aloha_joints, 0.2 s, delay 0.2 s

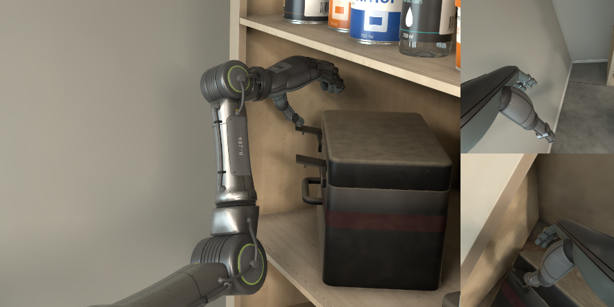R joints 80 30 80 -13 -87 28, 865 -394 270, 64 -31 -70, 57 -42 71, 75, tips 18 9 148, 25 102 150, 5 102 149, -15 103 145, -33 105 130. L joints 38 133 84 129 -94 6, 349 563 330, 0 0 -100, -100 0 0, 114, tips 18 13 147, 25 -124 148, 5 -125 149, -15 -125 145, -33 -123 122. Torso joints 896. Camera -608 -831 631, 88 37 -30, 39 -92 1
[0.667, 2.314, 1.459, 2.248, -1.638, 0.097, 1.00, 0.018, 0.013, 0.147, 0.025, -0.124, 0.148, 0.005, -0.125, 0.149, -0.015, -0.125, 0.145, -0.033, -0.123, 0.122, 1.401, 0.527, 1.396, -0.230, -1.525, 0.487, 0.66, 0.018, 0.009, 0.148, 0.025, 0.102, 0.150, 0.005, 0.102, 0.149, -0.015, 0.103, 0.145, -0.033, 0.105, 0.130, 0.896]

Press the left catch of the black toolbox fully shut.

[0.667, 2.313, 1.458, 2.248, -1.639, 0.096, 1.00, 0.018, 0.013, 0.147, 0.025, -0.124, 0.148, 0.005, -0.125, 0.149, -0.015, -0.125, 0.145, -0.033, -0.123, 0.122, 1.307, 0.554, 1.428, -0.203, -1.468, 0.519, 0.65, 0.018, 0.010, 0.148, 0.025, 0.102, 0.150, 0.005, 0.101, 0.149, -0.015, 0.102, 0.145, -0.033, 0.105, 0.130, 0.896]
